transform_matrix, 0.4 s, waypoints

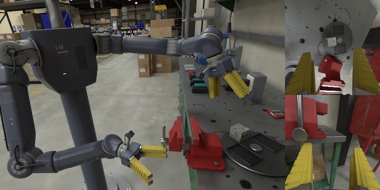R 648 -25 -4, 98 19 0, 19 -98 -1, 107. L 776 286 191, 42 3 -91, 84 -39 38, 110. Camera 914 -386 480, -62 68 -40, 75 66 -6
right matrix: 0.001 0.191 0.982 0.648 -0.014 -0.982 0.191 -0.025 1.000 -0.014 0.002 -0.004; gripper: 0.107
left matrix: 0.346 0.838 0.422 0.776 0.919 -0.393 0.027 0.286 0.189 0.378 -0.906 0.191; gripper: 0.110

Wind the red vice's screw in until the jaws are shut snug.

right matrix: 0.002 0.198 0.980 0.618 -0.001 -0.980 0.198 0.030 1.000 -0.002 -0.002 0.056; gripper: 0.110
left matrix: 0.343 0.839 0.422 0.776 0.920 -0.390 0.028 0.288 0.188 0.378 -0.906 0.190
